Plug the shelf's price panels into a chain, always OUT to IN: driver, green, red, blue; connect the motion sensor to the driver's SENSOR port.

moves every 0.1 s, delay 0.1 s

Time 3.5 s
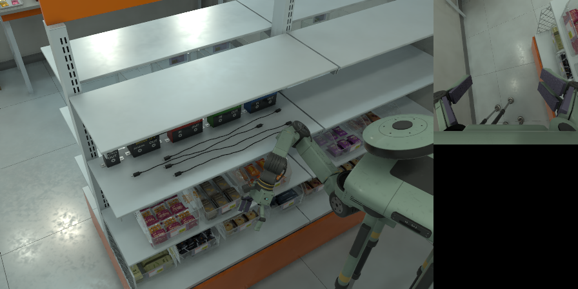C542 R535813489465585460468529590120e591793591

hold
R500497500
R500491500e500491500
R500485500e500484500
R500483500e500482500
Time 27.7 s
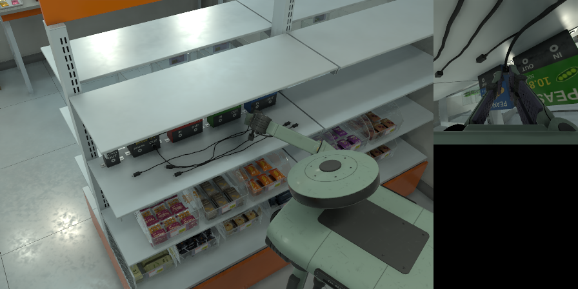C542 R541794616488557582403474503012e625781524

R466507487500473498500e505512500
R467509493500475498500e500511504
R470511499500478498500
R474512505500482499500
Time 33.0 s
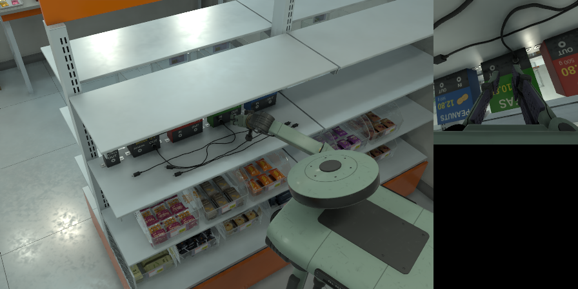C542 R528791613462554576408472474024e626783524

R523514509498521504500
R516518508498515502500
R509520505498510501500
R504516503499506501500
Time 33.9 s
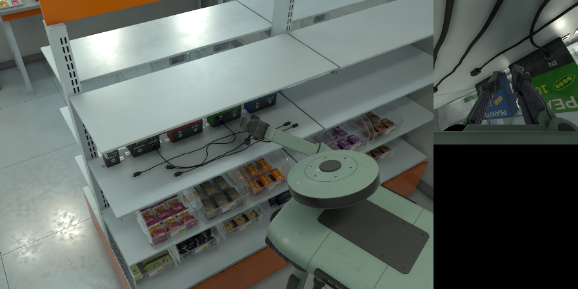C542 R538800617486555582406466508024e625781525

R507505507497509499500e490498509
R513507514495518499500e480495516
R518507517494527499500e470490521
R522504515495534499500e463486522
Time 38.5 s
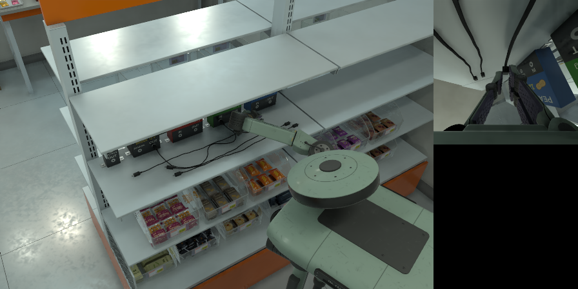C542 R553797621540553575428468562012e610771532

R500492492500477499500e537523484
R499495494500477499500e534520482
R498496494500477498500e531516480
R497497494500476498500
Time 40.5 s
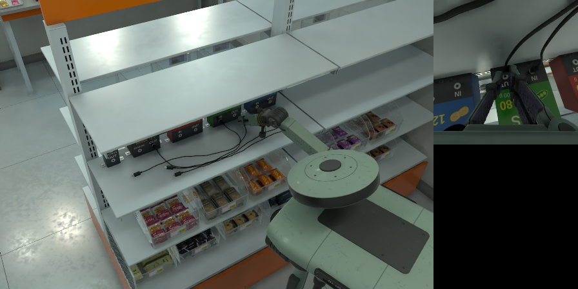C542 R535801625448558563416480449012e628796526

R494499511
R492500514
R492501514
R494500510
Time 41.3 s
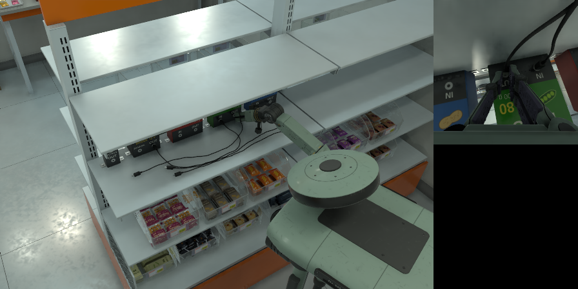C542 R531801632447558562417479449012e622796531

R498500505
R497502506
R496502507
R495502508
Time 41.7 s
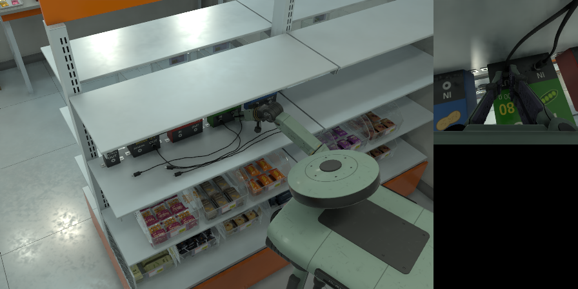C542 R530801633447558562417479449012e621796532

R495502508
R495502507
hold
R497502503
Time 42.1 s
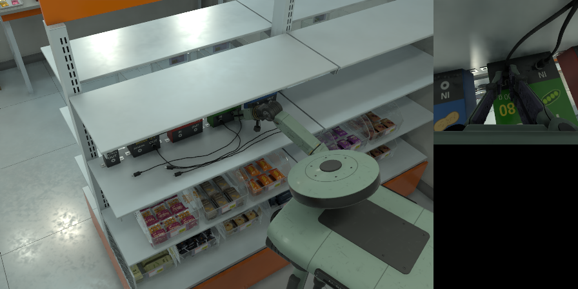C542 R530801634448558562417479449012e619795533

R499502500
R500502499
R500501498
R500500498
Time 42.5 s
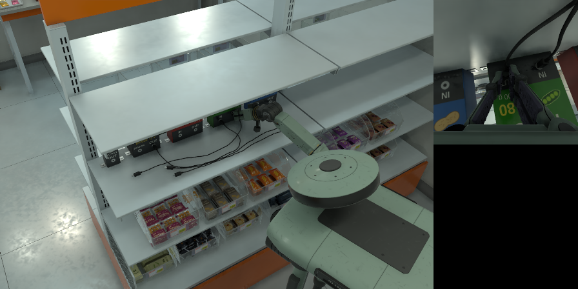C542 R530801634447557563416479449012e620796533

hold
hold
R500500500500500500500
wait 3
R500500499500500500512
hold
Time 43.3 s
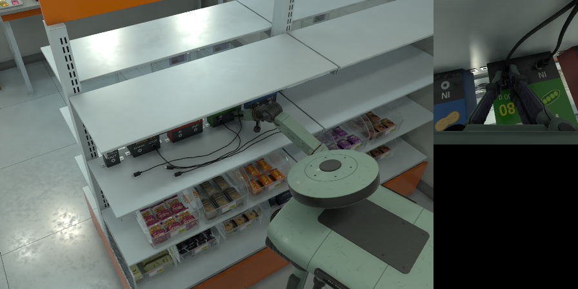C542 R530801634447557563416479449012e620796533

hold
hold
hold
hold
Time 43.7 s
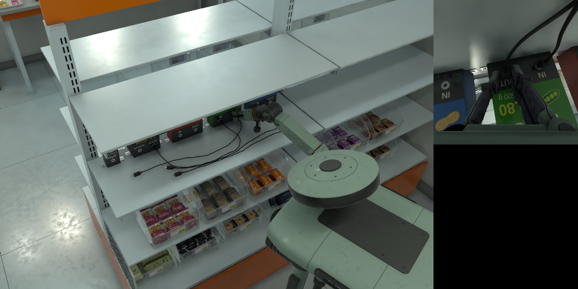C542 R530801634447557563416479449024e620796533

R500498496499500501500
R501493486496501504500
R497488475492502509500
R487485466489504514500
R474486461485505517500
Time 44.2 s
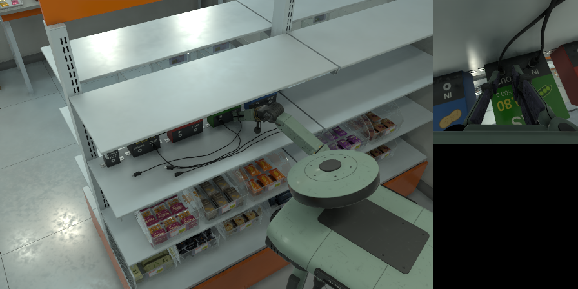C542 R530798629445557561417471452024e623795531

R463488457481505519500
R456489456479504520500
R451491455478504520500
R450493457477504518500
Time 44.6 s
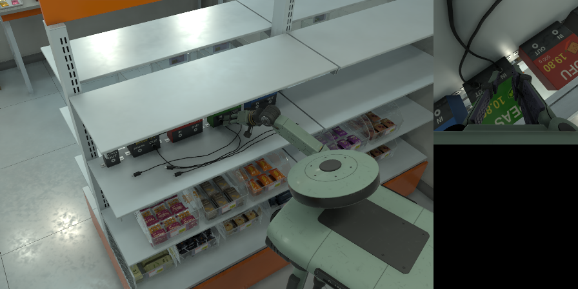C542 R516793611434555551426440469024e623795530

R449495458476503516500
R447496459475502515500
R447497460475501513500
R447498460474501511500
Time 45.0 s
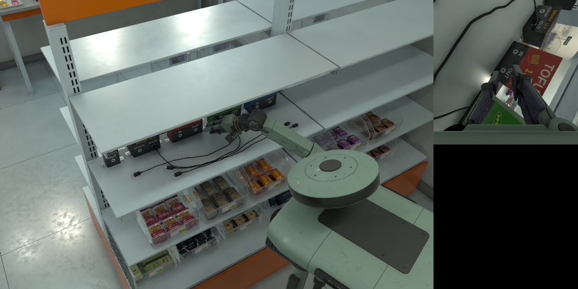C542 R495790593423553536442418498024e617794535

R447499461474501509500e470492516
R446500462474500507500
R447501463475500505500
R446502463475500504500
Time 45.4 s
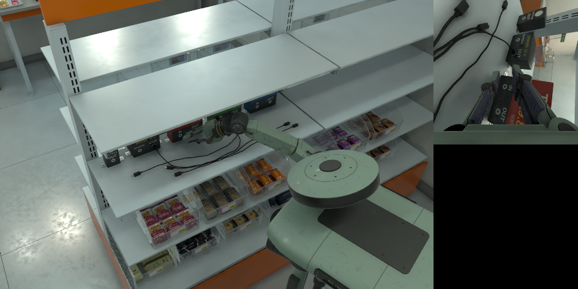C542 R472790576417553517453417531024e604791542

R447503464475499502500
R447505464475499500500
R447507465475499498500
R449510466476498497500
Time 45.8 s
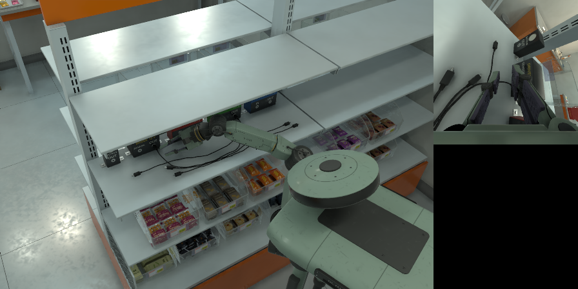C542 R450791561416554497455433559024e585790548

R454512470478498496500
R463514476482498495500
R474516484486499495500
R485515491491499497500
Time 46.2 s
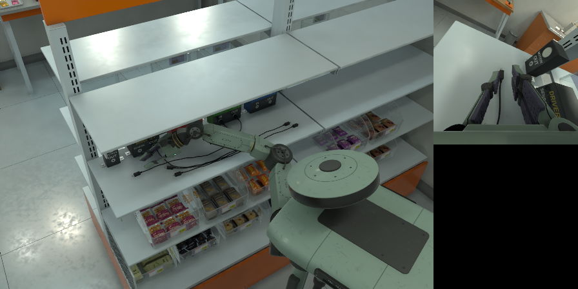C542 R430796548420555477449458575024e565791551

R494508497496500499500
hold
R500499500500500500500
hold
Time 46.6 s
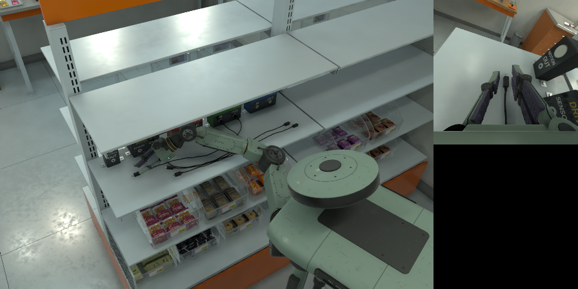C542 R426800545422555472448466578024e560794551

hold
R499506502
R497511503500501501500
R497513504
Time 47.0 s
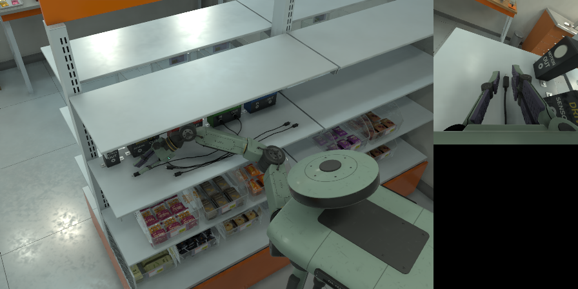C542 R426801546422555472448466578024e560794551

R497511504
R498509503
R498509502
R499507502
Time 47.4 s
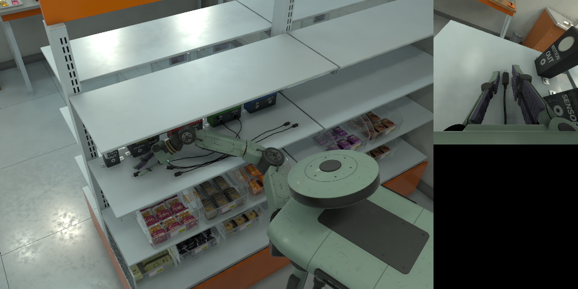C542 R425805547421555472448466579024e559797551

R499505502
hold
hold
R500501500500500500476
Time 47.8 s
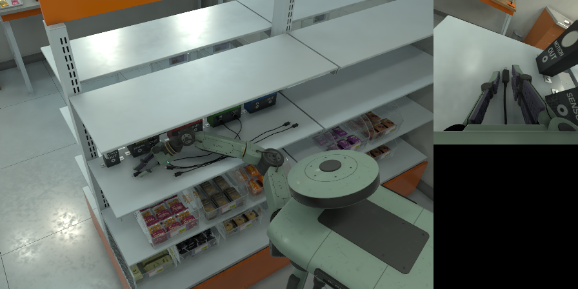C542 R424808548421555472449466579024e559798551

hold
hold
hold
hold
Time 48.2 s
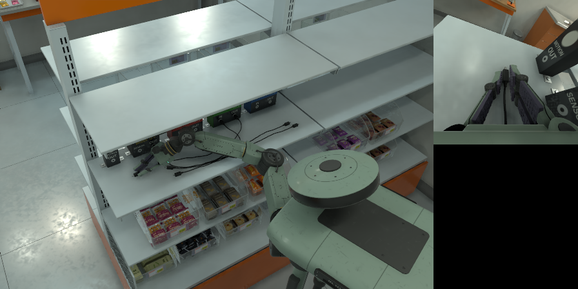C542 R424808548421555472449466579014e559798551

hold
hold
hold
R500501500
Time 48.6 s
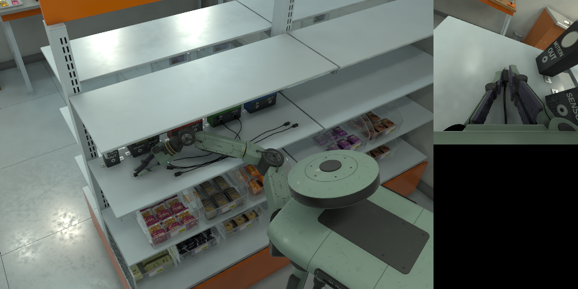C542 R425807548421554472449466579013e559798551

R500497500
R501493499
R504487500499504500500
R507481501497508499500
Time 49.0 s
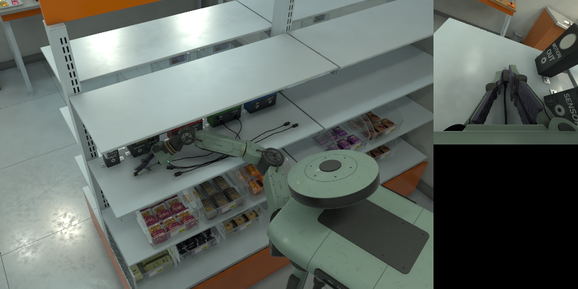C542 R425806547421555472449466579012e559797551

R514480505495513499500e522472496
R520481508494517498500e529469494
R526485512493520498500e535468491
R529488513492522498500e537467488
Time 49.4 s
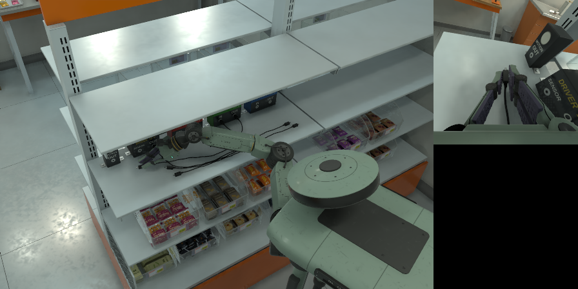C542 R431797550418555486466473590012e568787550

R530492514492522499500e536469486
R530494515492523499500e532479487
R530496516491523500500e528490490
R530497516491524500500e526497492
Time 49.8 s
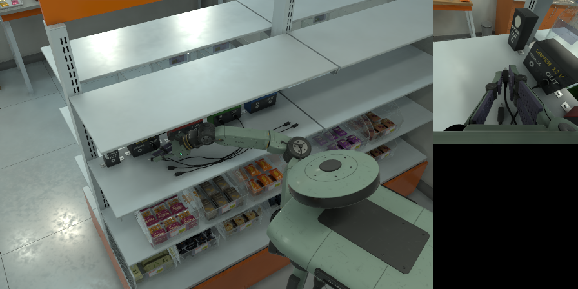C542 R444794556417556507498484599012e582775545

R529498517491524501500e521502495
R529500518492524502500e519505496
R528501520492523502500e518498493
R528502520492524502500e515499494
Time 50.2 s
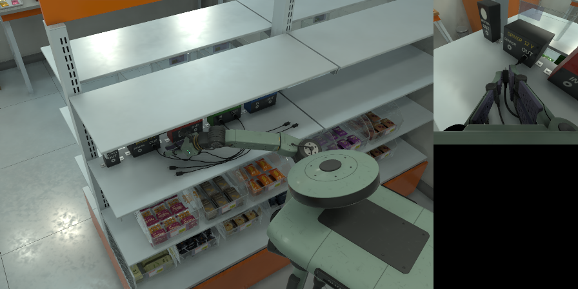C542 R456794563422556528531497595012e592776542

R527503520492524503500e511506498
R525505521492524504500
R523506524493524504500
R521508525493523504500
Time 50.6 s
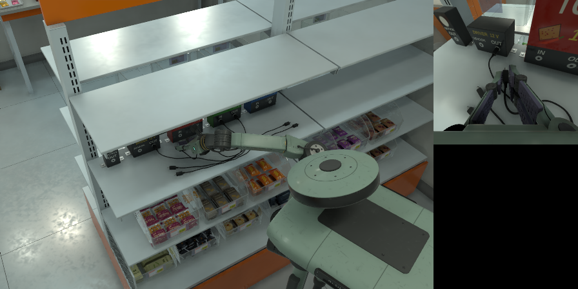C542 R467795572432556546561509579012e598777540

R516509526494521504500
R510510525495518504500
R503510522497514503500
R498510518498510502500
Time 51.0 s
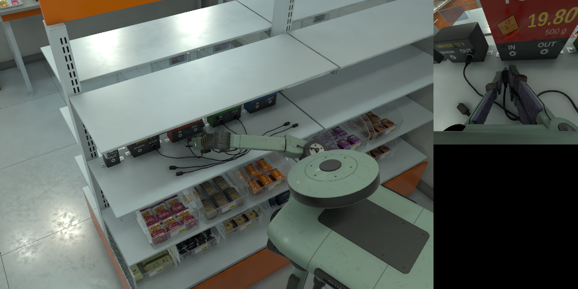C542 R473799583444557560580519557012e598775540

R497507511499506501500
hold
hold
hold
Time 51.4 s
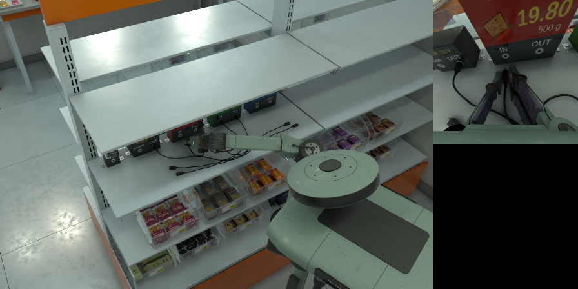C542 R472801587448557563584521551012e594776542

hold
hold
R497499506
R494499512
R492499514
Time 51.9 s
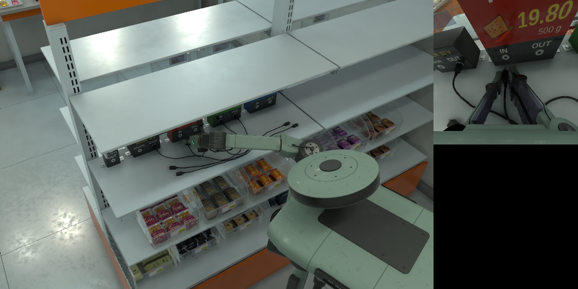C542 R472801588447557563584521551012e594776542

R492499513
R495500510
R496500507
R497500505
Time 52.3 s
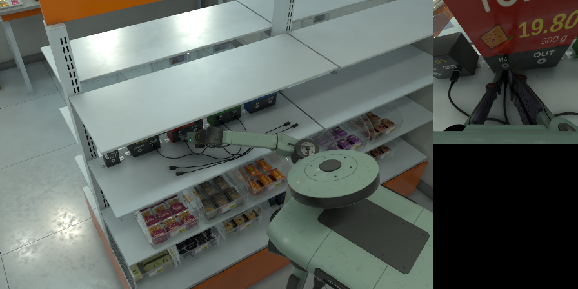C542 R469801593448558563584521551012e590777543

R497500505
R498501505
R497501505
R496502506
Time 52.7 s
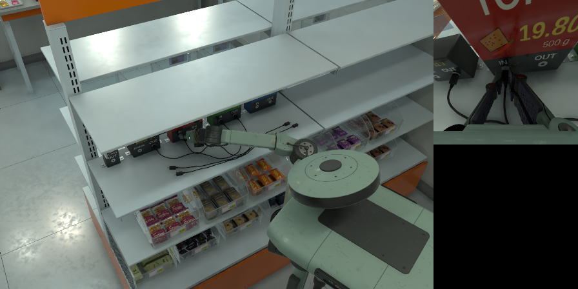C542 R468801595447558563584521551012e589777544

R496502507
R495502508
R495502509
R496502507501500500500
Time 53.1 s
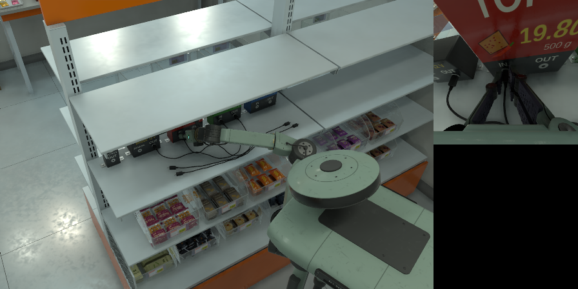C542 R467801596448558562584521551012e588777544

hold
R498502504
R500502502
R501501500
R501500499
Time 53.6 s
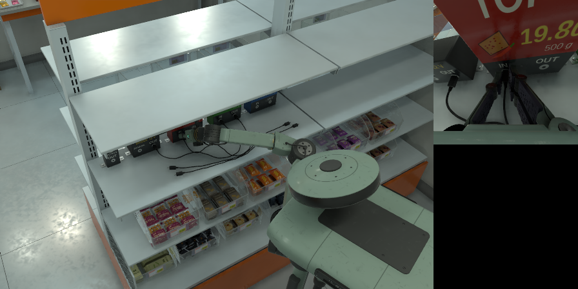C542 R467801596448558563584521551012e588777544

R501500499
hold
hold
R501500499500500500512
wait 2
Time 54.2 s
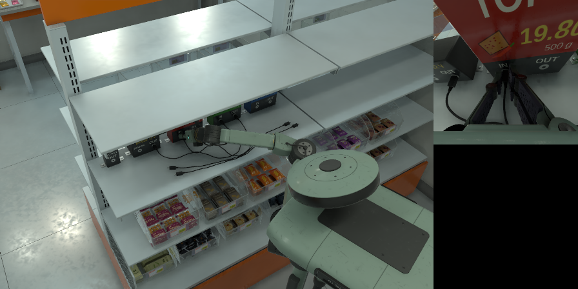C542 R467801596447557563583521551013e588778544

hold
hold
hold
R502497495500499500500
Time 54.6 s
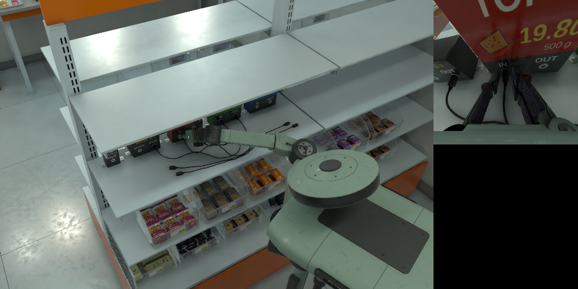C542 R467801596447557563583521551024e588778544

R506492487500497499500
R510485476501494499500e516488490
R510482466503490498500e520499493
R506482458505484497500e519511497
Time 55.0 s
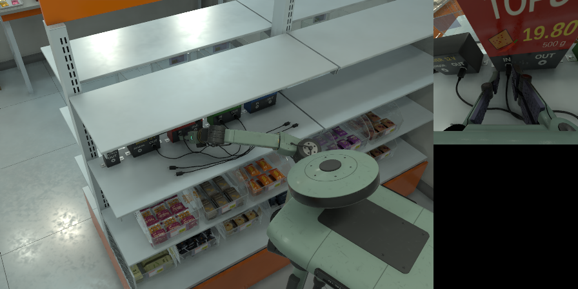C542 R470796589444557560580519556024e592775542

R501485453507478495500e517512497
R496488455509475494500
R493492459510474493500
R490497467511474493500
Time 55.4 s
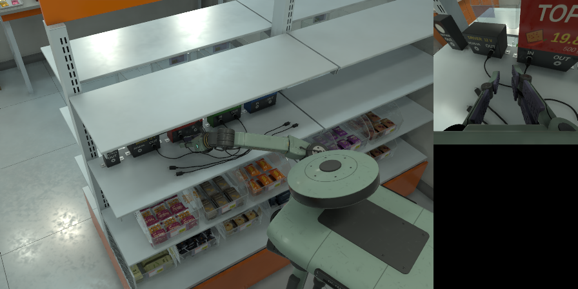C542 R470790570431555547560506580024e600779540

R489502472512474493500
R488505475513474494500
R488507478514475495500
R488511481514477495500
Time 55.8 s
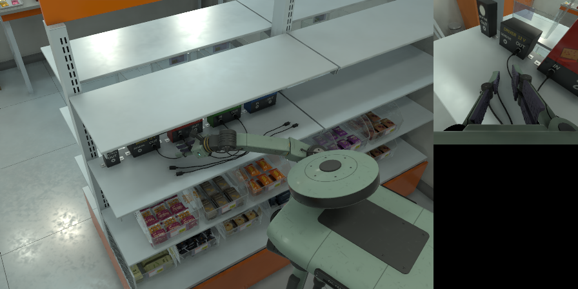C542 R466791558422555530526485595024e600782541

R490514486512480496500
R492516490510483497500
R495517494507487499500
R497514497505492499500
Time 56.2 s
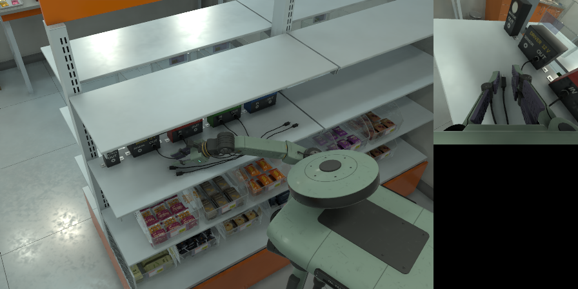C542 R462797553419555518499468595024e598789544

hold
R500501499500499500500
hold
hold
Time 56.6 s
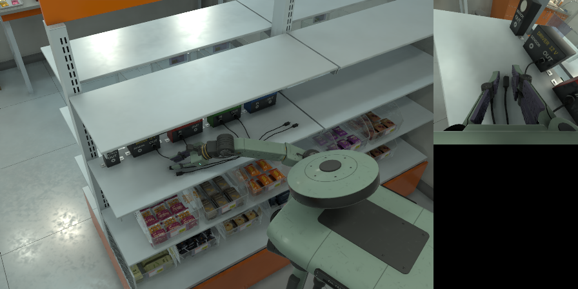C542 R462800552418555515494466594024e598792545

R499505503
R499511504
R499513505
R500512504
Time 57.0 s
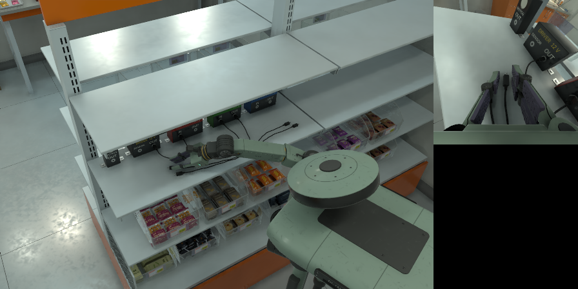C542 R461803553418555515494466594024e598794545

R500510504
R500508503
R500507503500501500500
R500505502
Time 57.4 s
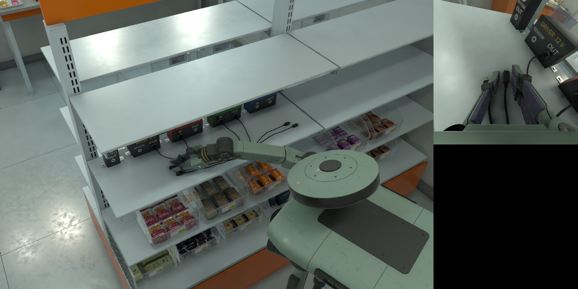C542 R461807555418555515494466594024e599796545

R500502501
hold
hold
R500501500500500500476
hold
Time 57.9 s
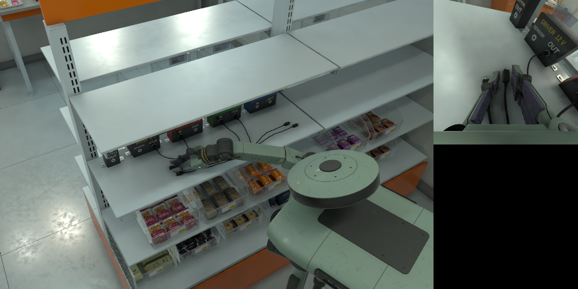C542 R461808555418555515495466594024e599797545

hold
hold
hold
hold
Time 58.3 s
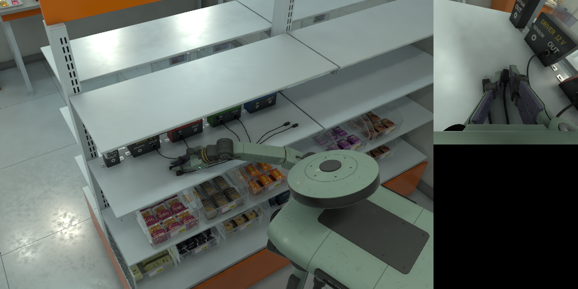C542 R461808555418555515495466594014e599797545

hold
hold
R500499500
R500495499
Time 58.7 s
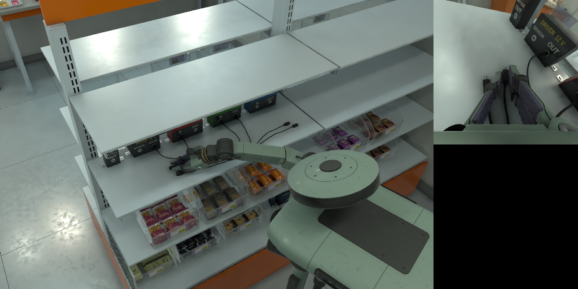C542 R461807555418555515495466594012e599797545

R501489499499501500500
R503482501498504501500
R508479505496508501500
R514479510494513501500
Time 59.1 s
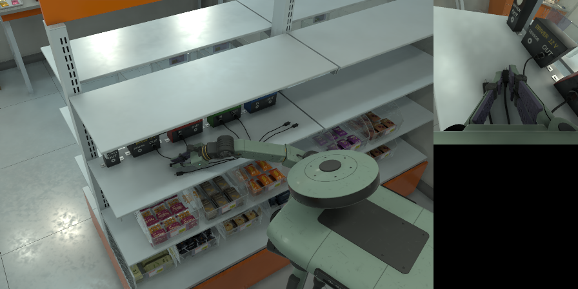C542 R462802555418555517499468595012e599794545

R519482515491516502500
R522485519490519503500
R525490522490520503500
R525493523490520503500
